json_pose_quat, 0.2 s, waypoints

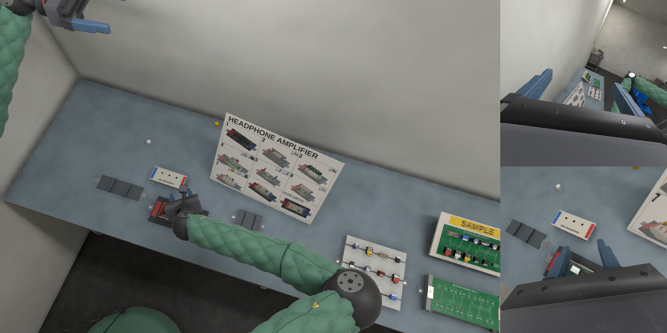R 682 -132 102, 59 41 -70, 57 -82 0, 50. L 894 23 660, 15 -99 -7, -98 -16 14, 110. Camera 374 -404 1230, 39 5 -92, 26 -96 5
{"right": {"position": [0.682, -0.132, 0.102], "rotation": [0.117, -0.880, -0.272, -0.372], "gripper": 0.050}, "left": {"position": [0.894, 0.023, 0.660], "rotation": [0.479, 0.588, -0.436, 0.484], "gripper": 0.110}}

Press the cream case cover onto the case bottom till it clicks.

{"right": {"position": [0.702, -0.111, 0.101], "rotation": [0.163, -0.839, -0.379, -0.354], "gripper": 0.060}, "left": {"position": [0.893, 0.023, 0.660], "rotation": [0.479, 0.588, -0.436, 0.485]}}
